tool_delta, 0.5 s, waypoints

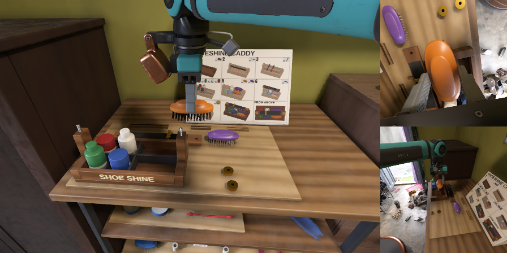R 2 217 432, 1 100 0, -8 0 -100, 44. Camera 1245, -1 55 83, 100 1 0

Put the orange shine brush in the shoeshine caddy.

R399544545500499500490
